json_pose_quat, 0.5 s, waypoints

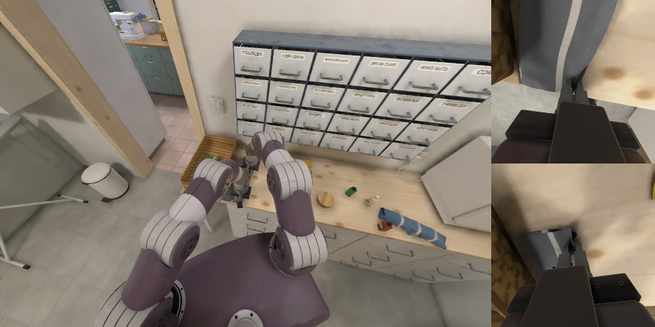R 545 -250 15, 11 1 -99, -56 -83 -7, 11. L 398 -138 16, 6 4 -100, -55 -83 -7, 9. Base. Head -20 52. Camera 12 -28 828, 58 -21 -78, -34 -94 0
{"right": {"position": [0.545, -0.250, 0.015], "rotation": [0.022, -0.955, 0.292, -0.049], "gripper": 0.011}, "left": {"position": [0.398, -0.138, 0.016], "rotation": [0.029, -0.957, 0.288, -0.025], "gripper": 0.009}, "base": [0.000, 0.000, 0.000], "head": [-0.350, 0.899]}

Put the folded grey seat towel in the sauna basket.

{"right": {"position": [0.547, -0.245, 0.013], "rotation": [0.019, -0.955, 0.292, -0.049], "gripper": 0.005}, "left": {"position": [0.400, -0.132, 0.012], "rotation": [0.029, -0.957, 0.288, -0.022], "gripper": 0.004}}
